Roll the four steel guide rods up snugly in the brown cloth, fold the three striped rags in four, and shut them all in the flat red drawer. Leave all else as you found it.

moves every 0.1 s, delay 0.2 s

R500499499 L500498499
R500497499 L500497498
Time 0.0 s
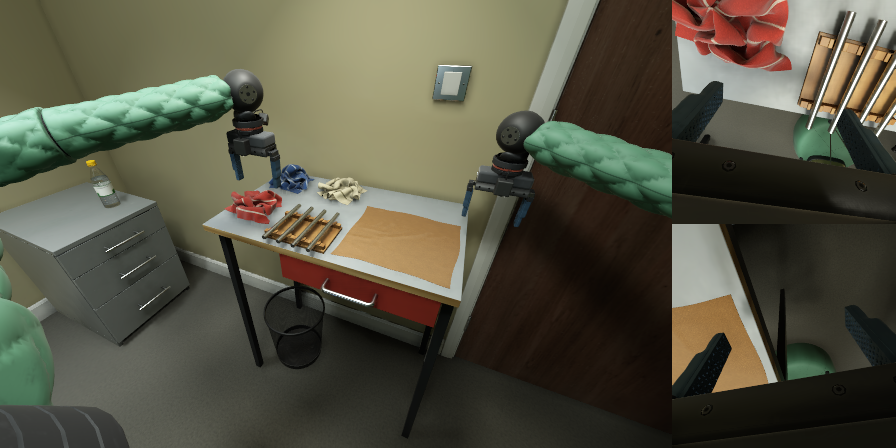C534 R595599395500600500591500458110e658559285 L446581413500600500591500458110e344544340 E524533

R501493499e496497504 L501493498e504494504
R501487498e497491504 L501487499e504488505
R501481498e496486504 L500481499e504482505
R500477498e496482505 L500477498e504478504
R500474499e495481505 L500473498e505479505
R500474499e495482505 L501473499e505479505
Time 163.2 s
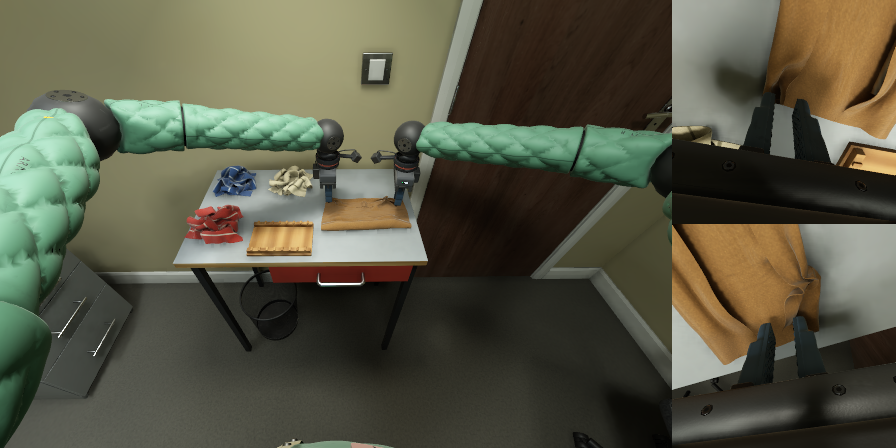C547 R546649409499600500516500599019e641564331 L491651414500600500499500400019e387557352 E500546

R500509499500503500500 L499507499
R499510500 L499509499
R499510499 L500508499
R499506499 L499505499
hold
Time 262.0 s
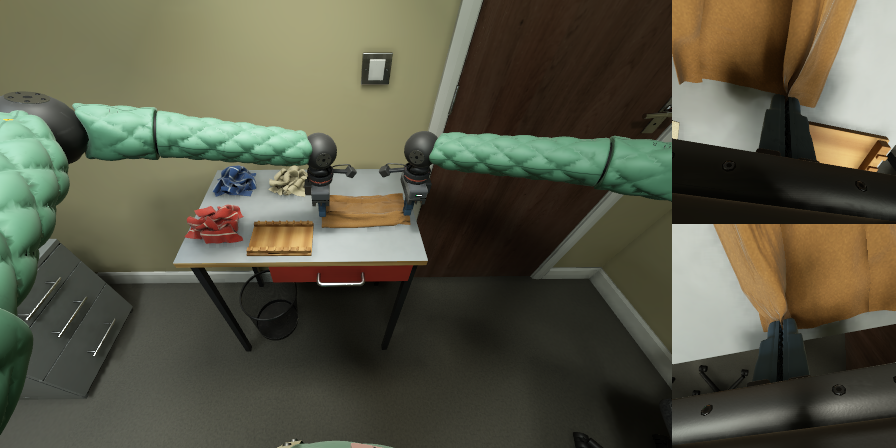C547 R551650396500600499498501600002e650565323 L487650395500600500500500400002e375556348 E500546

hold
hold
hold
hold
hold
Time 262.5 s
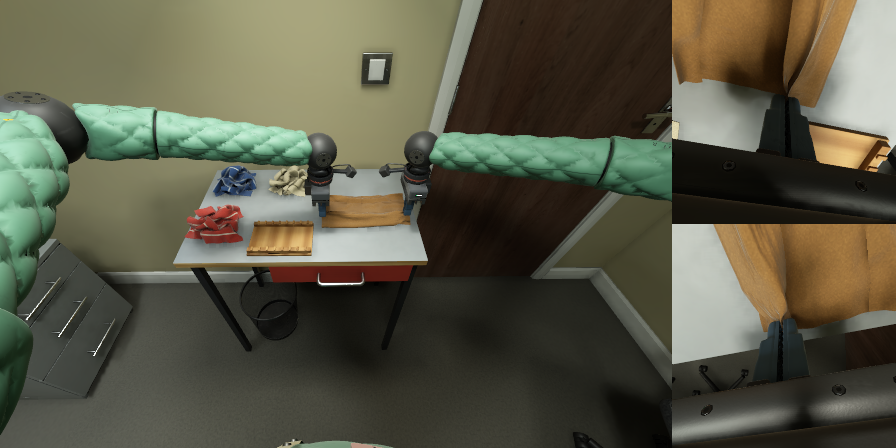C547 R551650397500600499498501600002e650565323 L487650395500600500500500400002e376556348 E500546

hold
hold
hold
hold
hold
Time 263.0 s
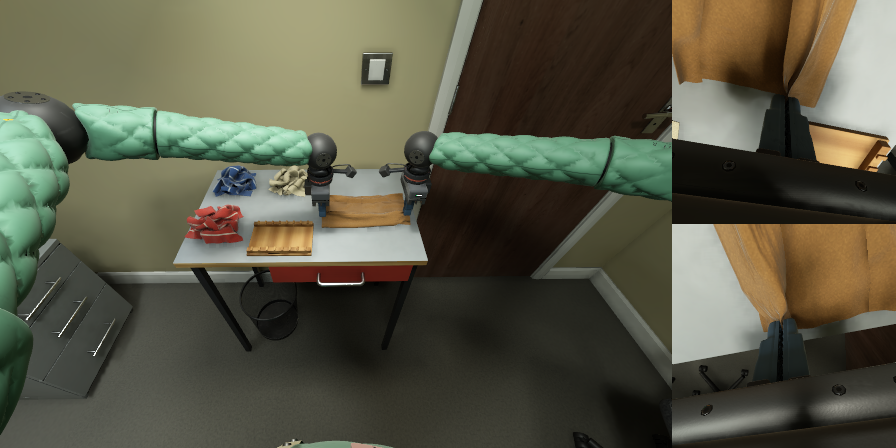C547 R551650396500600499498501600002e650565323 L487650395500600500500500400002e375556348 E500546

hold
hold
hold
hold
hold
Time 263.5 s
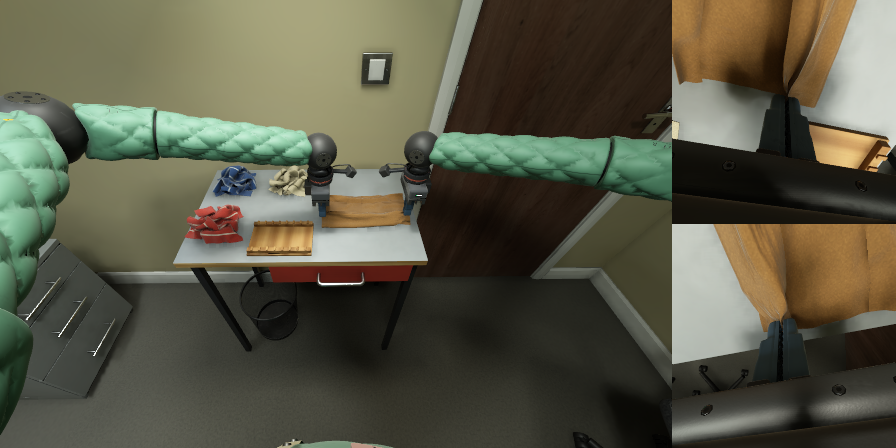C547 R551650396500600499498501600002e650565323 L487650395500600500500500400002e375556348 E500546

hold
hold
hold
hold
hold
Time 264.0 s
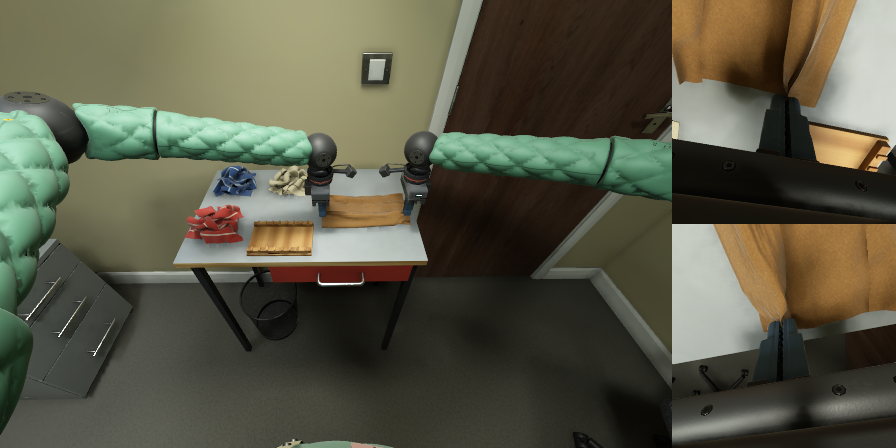C547 R551650396500600499498501600002e650565323 L487650395500600500500500400002e375556348 E500546

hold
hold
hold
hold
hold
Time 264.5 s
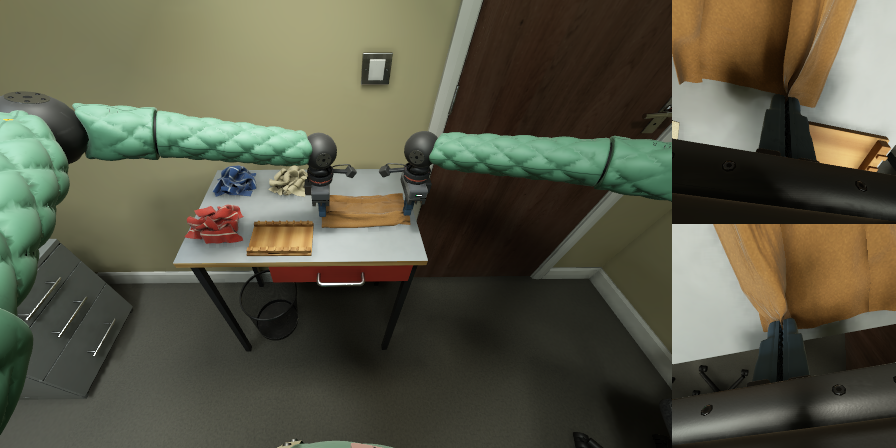C547 R551650396500600499498501600002e650565323 L487650395500600500500500400002e375556348 E500546

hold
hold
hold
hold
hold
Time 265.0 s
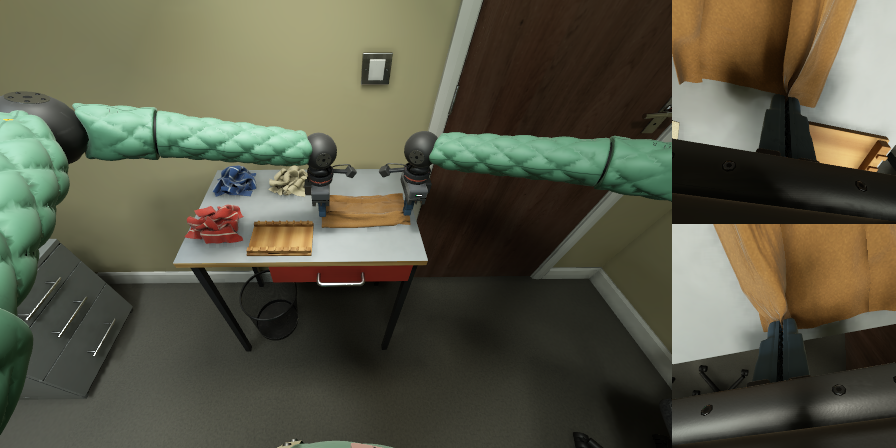C547 R551650396500600499498501600002e650565323 L487650395500600500500500400002e375556348 E500546

R499503502501500500500 L499503500499501500500
R499506504501501501510 L499506501499501500510
R499505502500501500508 L499505500500500500508
R499500500500500500500
L499498499
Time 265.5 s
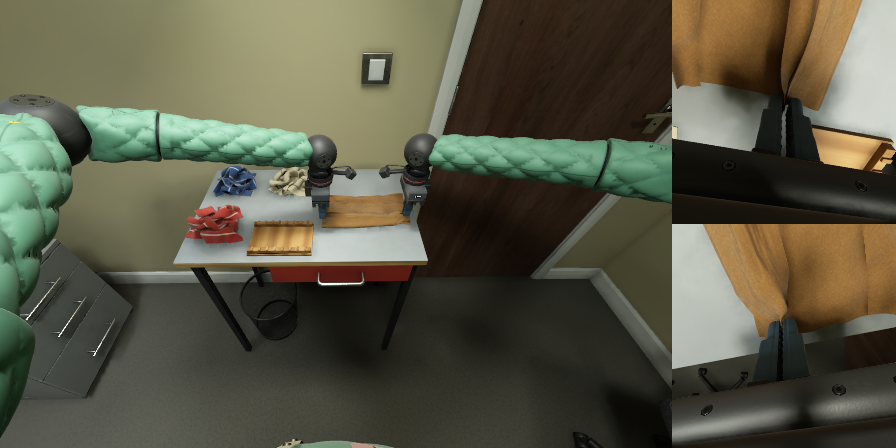C547 R551652398500600500499500600004e650566324 L487652396500600499499499400012e376558348 E500546

hold
hold
R499499499500500500510 L499499499500500500510
hold
hold
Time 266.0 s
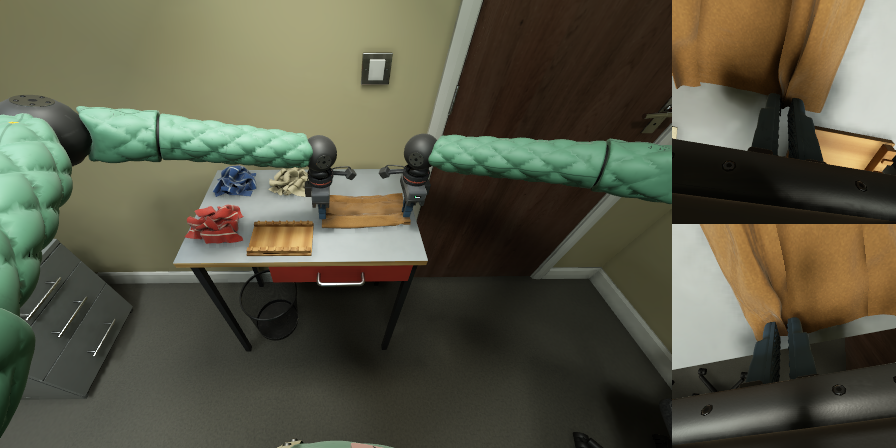C547 R551652398499600500499500600010e650566324 L487652396500600500500500400016e376558348 E500546

hold
hold
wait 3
R499497499
hold
hold
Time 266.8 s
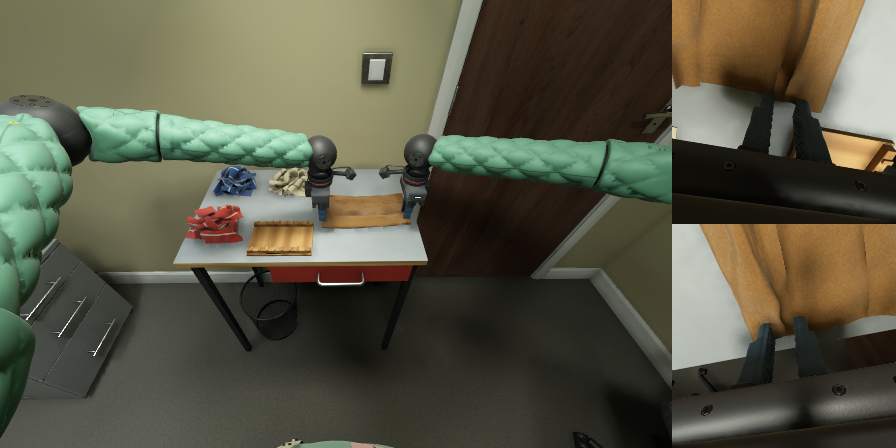C547 R551652398499600500499500600020e650566324 L487652396500600500500500400020e376558348 E500546

hold
R501490500501500499505 L498489500500500500505
R502482502501499499515 L498480503501500500515
R500476511e491491509 L499476511
R497478519500500500504e485493514 L501478519500500500505
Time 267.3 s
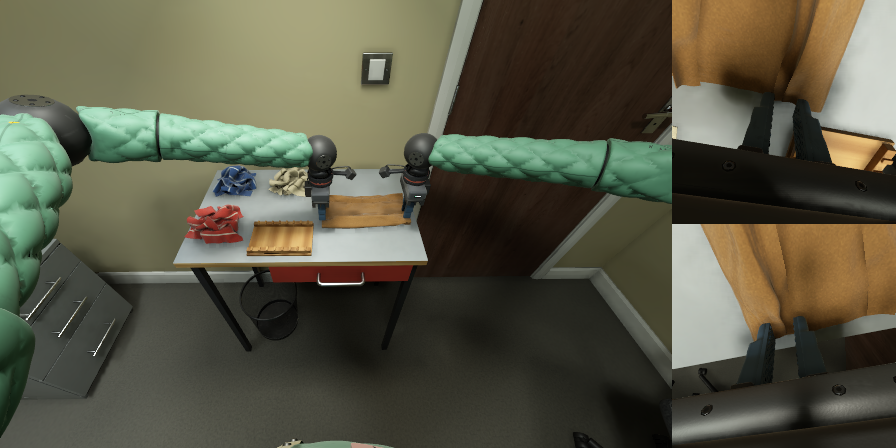C547 R551650398500600501499499600024e650565323 L486650396500600500500500400022e375556347 E500546

R496486525e481498517 L502486525
R496497525e479503518 L502497526
R496501526 L502502525
R495502526 L502502526
R496508527 L502508527
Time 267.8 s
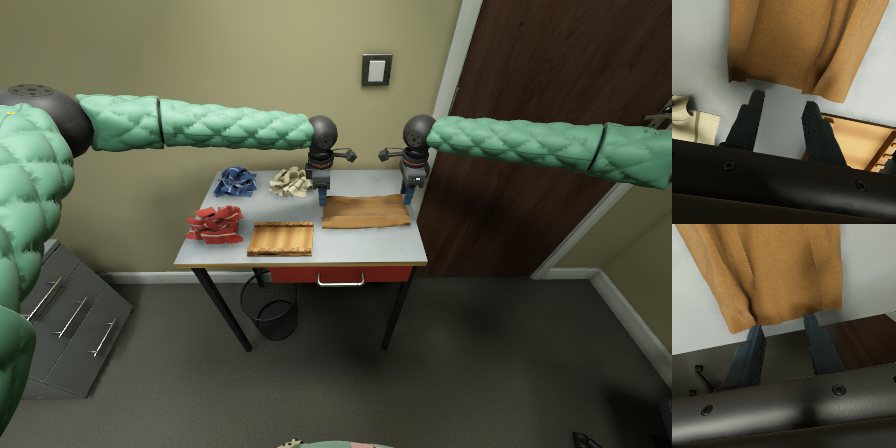C547 R550644410500600500499500600038e644563329 L488644408500600500500500400038e381555350 E500546

R495513526500500499503 L502514525501500500503e523513509
R497509516 L501511515e516511506
R498503505501500500500e489505508 Le509508503
hold
hold
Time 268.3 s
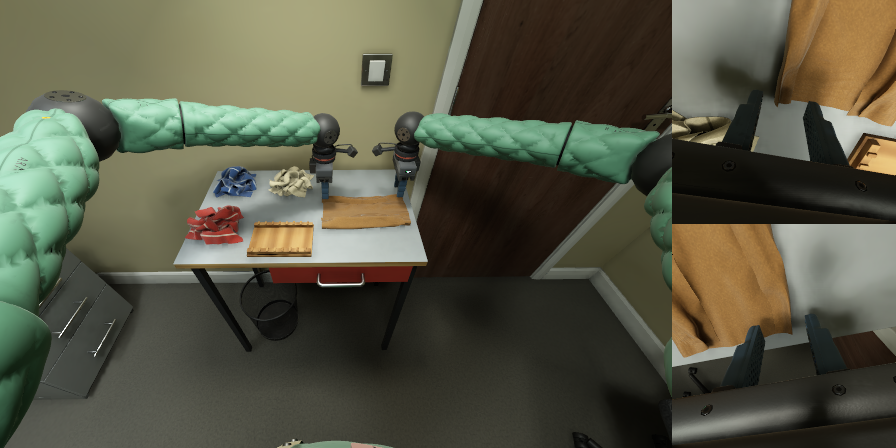C547 R549648421501600500499500600041e637565334 L489649419500600500500500400041e387557352 E500546

hold
R499499500
hold
hold
hold
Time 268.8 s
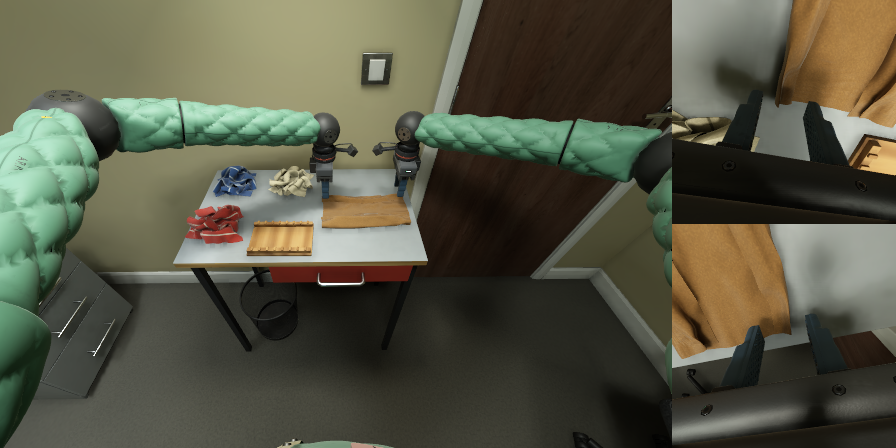C547 R549648421500600501499499600041e637565334 L489648419500600500500500400041e387557352 E500546

hold
L499498499
R501503498500500500493 L498503500500500500493
R503513497 L497513500
R504516497 L497516499
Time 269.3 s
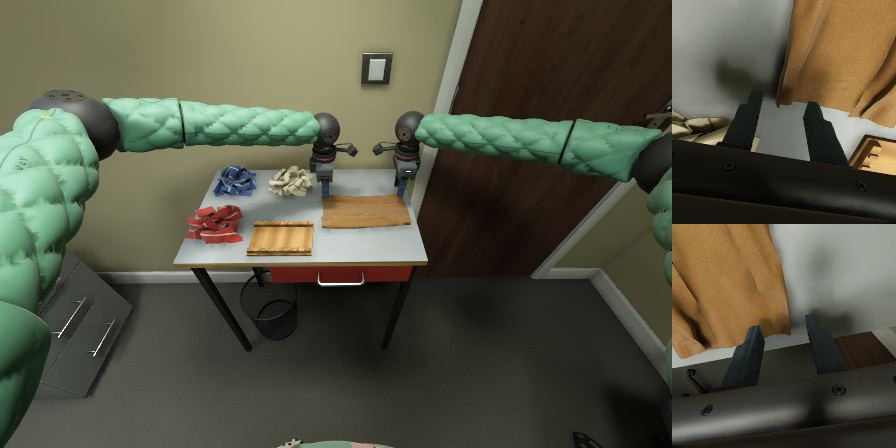C547 R549649421500600501499499600041e637564334 L489648419500600500500500400041e386557352 E500546

R502511498 L498511499
R500504498 L499505498
R499502498 L499503498
R499501499 L499502498
R499500499
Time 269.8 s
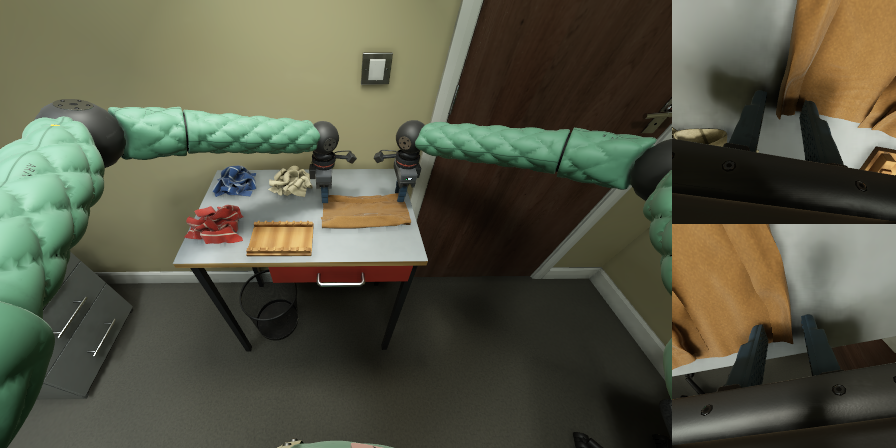C547 R550655420500600500499500600034e638568333 L488655419500600500500500400034e387561352 E500546

hold
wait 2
R499499499 L499499499
R499501499 L499500499
R499502499 L499501499
R500501499 L500502499
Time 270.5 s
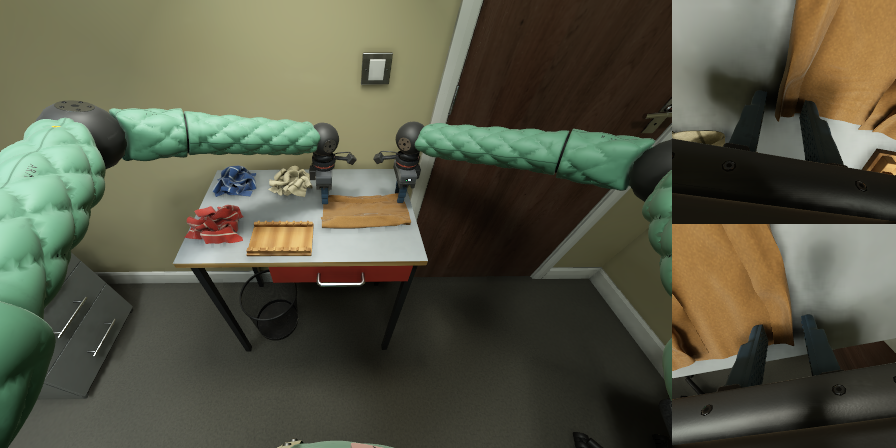C547 R550656421500600500499500600034e637568333 L488656419500600500500500400034e387562352 E500546

R500501499 L499502499
L499502499
R499502499
hold
hold
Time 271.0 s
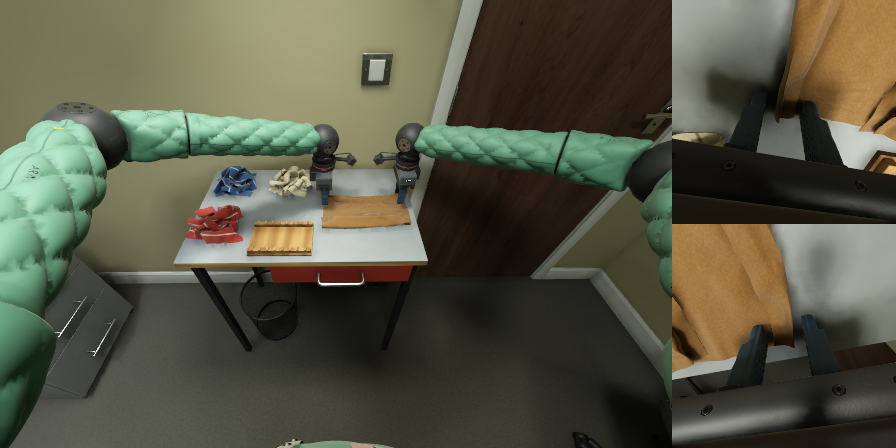C547 R550656421500600500499500600034e637569334 L488656420500600500500500400034e387562353 E500546

R499501499500500500495 L499501499500500500495
R500501498
R500501497500500500489 L499501498500500500490
L499501497
R499501497500500500493 L499501497500500499493
R499501496 L499501496
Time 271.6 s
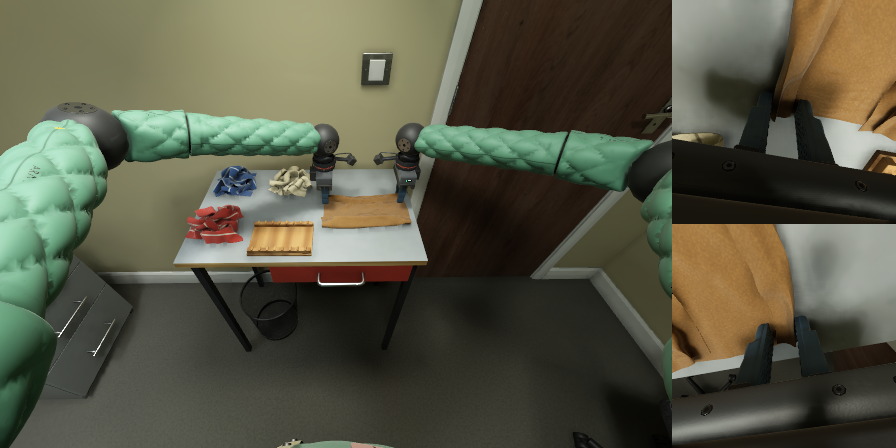C547 R550656421500600500499500600023e637569334 L488656419500600499500499400023e387562353 E500546

R499501496500500500496 L499501497501500500495
L499501497
R500501497500500500494 L499501497500500500494
R500501495500500500494 L499501495500500500494
R500501494 L499501494
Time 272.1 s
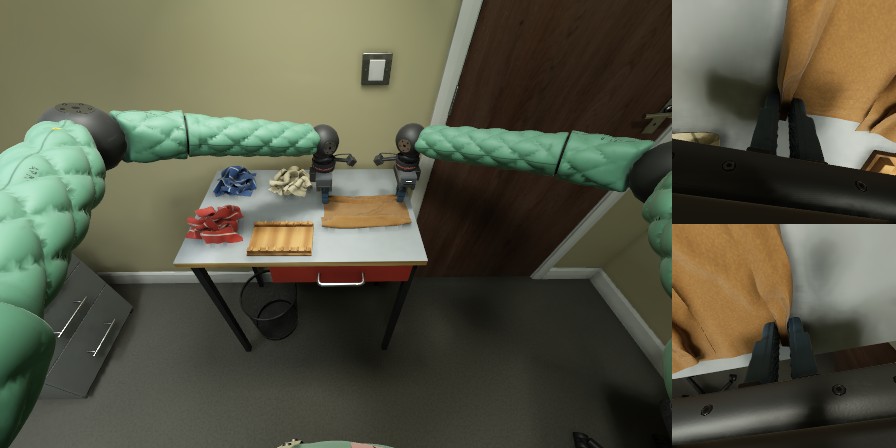C547 R550656420500600500499500600003e638569333 L488656418500600500499500400007e387563352 E500546

hold
R499501497
hold
hold
hold
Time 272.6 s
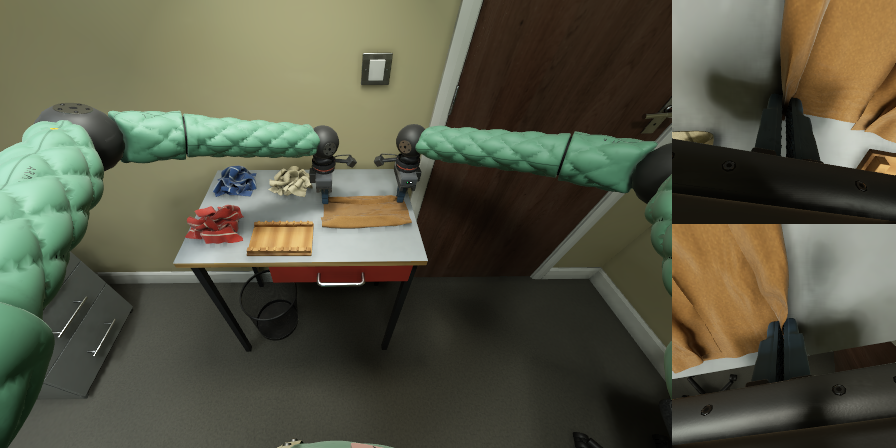C547 R550656418500600500499500600003e639569333 L488656417500600500499500400007e386562352 E500546

hold
R500497498 L498497498
R500492498 L498492497
R500488498 L498488497
R500485496 L499485496
R500479492 L498479491
R501473487 L497473486
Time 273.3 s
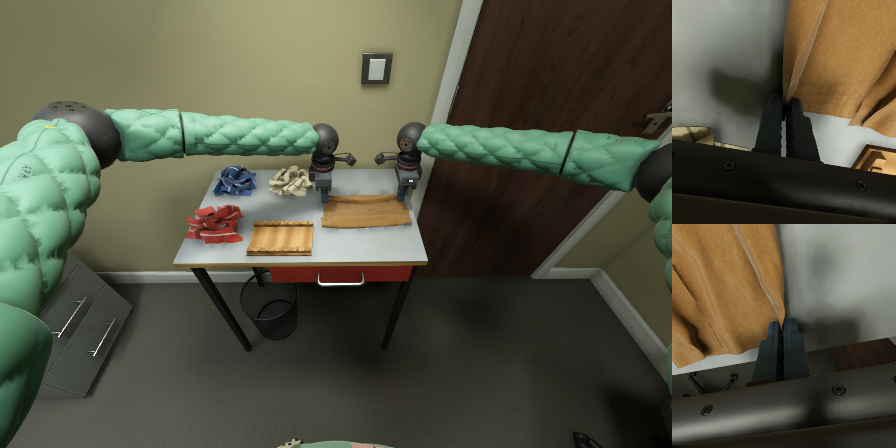C547 R551653417500600500499500600003e640567331 L488653416500600500500500400007e384560351 E500546

R501470480e500498501 L497472480e493488497
R501472473501500500500e511488492 L498472474e491487498
R501478471504500500500 L497478471503500500500e489491495
R501483471508500500500 L497483471508500500500e488491494
R500489470511500500500 L498490470511500500500
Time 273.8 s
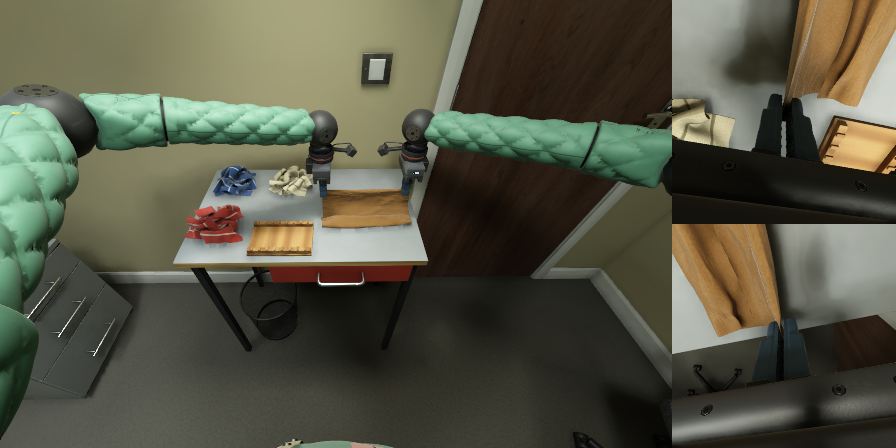C547 R551640408500600501499499600003e648560326 L487640407500600501500501400006e377552348 E500546

R501495469513500499500 L498495469513500500500
R501501471515500499500 L499500470514500500500
R501507470516500500500 L498507471516500500500
R500511474516500500500 L498513475516500501500
R500515478516500499500 L498515478516500501490
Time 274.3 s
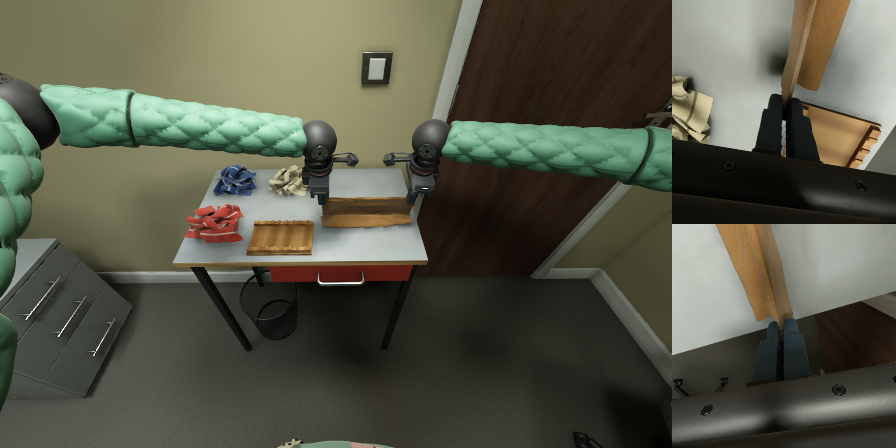C547 R551637393500597524498476597003e659561315 L487636392501597524499524403006e369549345 E500546

R500516483515500499500 L498516483515500500500e501512501
R499514488514500500500 L498514487514500500500
R499508493509500500500 L499509492509500500500
R500503497
hold
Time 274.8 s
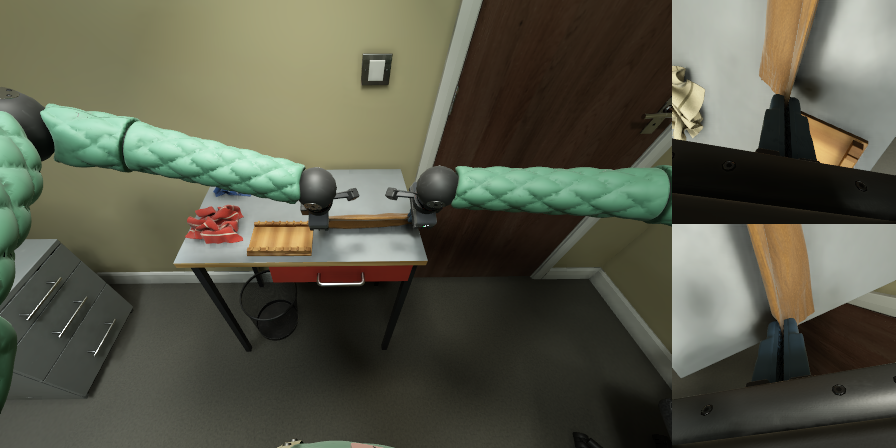C547 R551645384500587549498451587003e664568308 L487645382500587549499549413002e368555344 E500546

hold
hold
hold
R500506496506500500500 L499505496506499500500
R500514493511500500500 L499512494512499500500
R499516494512500500500 L500515494513500500500
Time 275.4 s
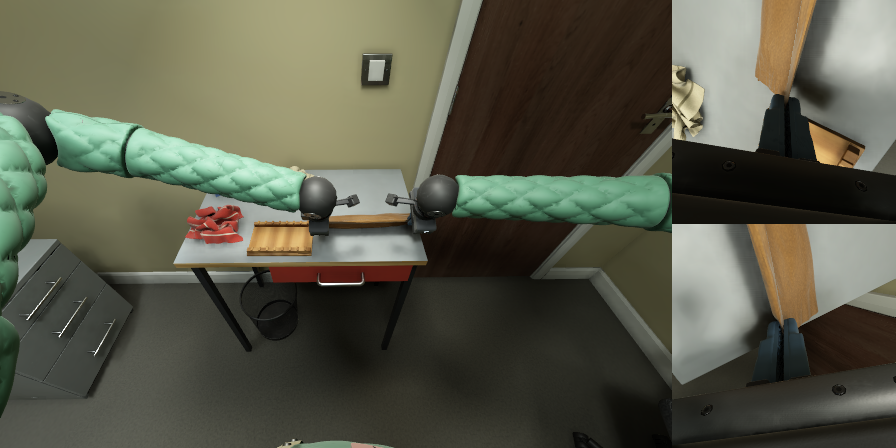C547 R551646384500586551498449586003e664569307 L487646383500586551500551414002e369556345 E500546

R499513497510500500500 L500514496510500500500
R499510498506500500500e497508502 L499510499506500500500
R499507499 L499507499
R499502500 L499503500
hold
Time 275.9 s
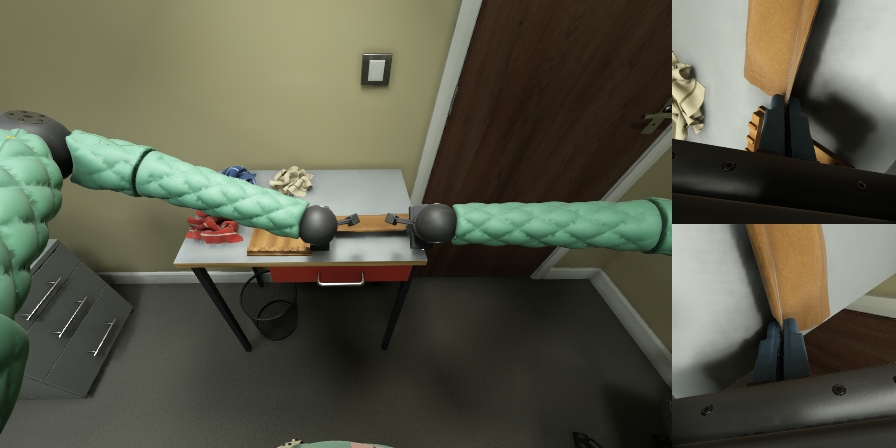C547 R551653382500577564498436577003e664575306 L487653381500577564500564423002e370563345 E500546

hold
R499499499
R499499499
hold
R499498499500500500506 L499499499500500500510
L499498498500500500506
R499497499500500499511 L499497498500500500512
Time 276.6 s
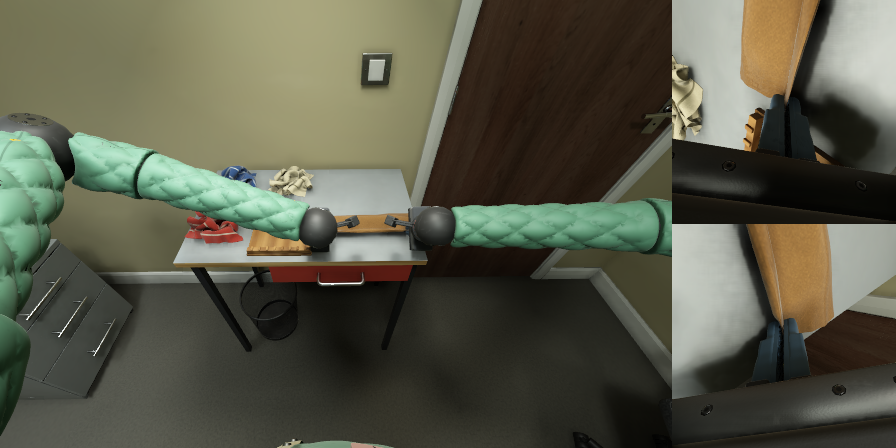C547 R551654383500577564498436577003e664575306 L487653381500577564500564423002e370564345 E500546

R499496499
R499496498500501500500 L500497498
R499495494 L500497494e504498502
R499495488 L500496489
R499493484 L499493484
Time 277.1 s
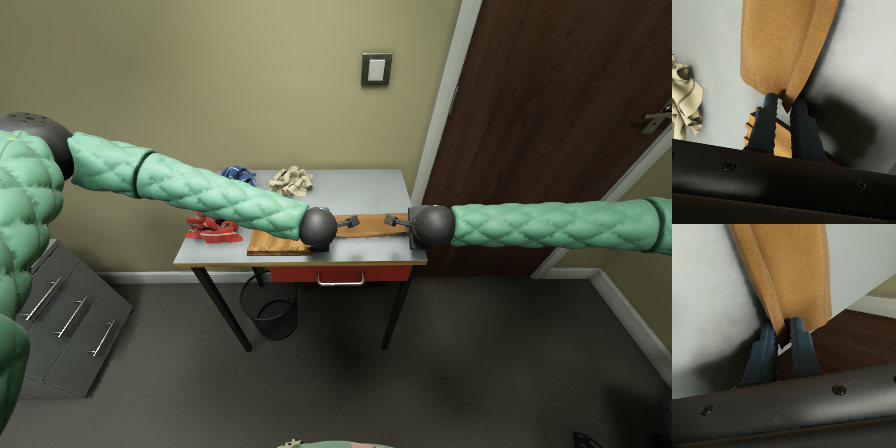C547 R551653382501577564499436577014e664574306 L487653380500577564500564423014e370563345 E500546

R499491484500500500503 L499491483
R499492489 L499493489
L499497495
hold
hold
